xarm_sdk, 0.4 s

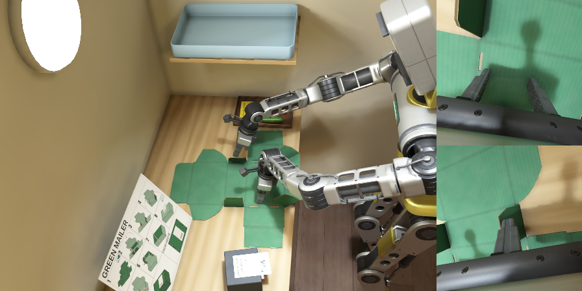R 619 -135 67, 37 16 -91, 5 -99 -16, 0. L 516 8 16, 22 0 -98, 2 -100 0, 66. Base. Camera 374 1006 1421, 18 -65 -74, -98 -15 -11
right.set_servo_cartesian([619.0, -135.5, 66.9, -170.3, -22.1, -0.9])
right.set_gripper_position(0)
left.set_servo_cartesian([515.9, 8.3, 16.5, 180.0, -12.5, 1.4])
left.set_gripper_position(511)
base.move(0.0, 0.0, 0.0)

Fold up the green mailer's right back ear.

right.set_servo_cartesian([619.0, -106.1, 20.8, -164.3, -21.5, -3.1])
left.set_servo_cartesian([512.8, 9.3, 3.6, 179.9, -11.9, 0.8])
left.set_gripper_position(513)
base.move(-0.2, -0.1, 0.0)
